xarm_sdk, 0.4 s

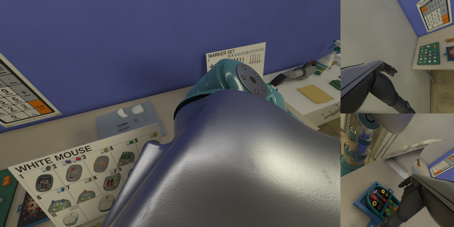R 47 -412 882, 0 0 -100, 77 64 0, 72, tips 15 -13 123, 16 106 124, 6 43 75. L 399 459 1240, 0 0 -100, -100 0 0, 96, tips 15 12 123, 21 -106 124, 4 -106 125. Base. Head -69 51. Camera 66 -71 1455, 23 -59 -78, -93 -36 0
right.set_servo_cartesian([47.5, -411.6, 882.4, -180.0, 0.0, 129.7])
right.set_gripper_position(639)
right.move_thumb(15.0, -12.6, 122.6)
right.move_index(15.6, 105.8, 123.6)
right.move_middle(6.1, 43.4, 75.1)
left.set_servo_cartesian([399.5, 459.0, 1239.5, 179.9, 0.0, -90.0])
left.set_gripper_position(850)
left.move_thumb(15.1, 12.0, 123.1)
left.move_index(21.2, -105.7, 124.2)
left.move_middle(4.1, -106.2, 125.3)
base.move(0.0, 0.0, 0.0)
head.move(-68.9, 51.1)

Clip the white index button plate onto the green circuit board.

right.set_servo_cartesian([54.0, -411.7, 882.9, -180.0, 0.0, 129.7])
right.set_gripper_position(605)
right.move_thumb(14.8, -9.1, 123.9)
right.move_index(14.6, 98.8, 125.1)
right.move_middle(5.9, 43.2, 74.7)
